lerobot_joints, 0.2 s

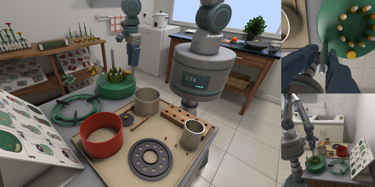R joints 48 24 127 1 29 167, 312 -314 174, 0 0 -100, -58 -81 0, 21. Torso joints 272. Base. Camera 917 19 454, -75 -35 -56, -43 90 2
{"j1.pos": 48.2, "j2.pos": 24.4, "j3.pos": 126.6, "j4.pos": 0.5, "j5.pos": 28.8, "j6.pos": 166.8, "grip.pos": 23, "t1.pos": 272.2, "forward.pos": 0.0, "left.pos": 0.0, "turn_left.pos": 0.0}

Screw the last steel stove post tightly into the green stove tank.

{"j1.pos": 48.2, "j2.pos": 24.4, "j3.pos": 126.8, "j4.pos": 0.6, "j5.pos": 28.7, "j6.pos": 166.8, "grip.pos": 33, "t1.pos": 272.2, "forward.pos": 0.0, "left.pos": -0.1, "turn_left.pos": 0.0}
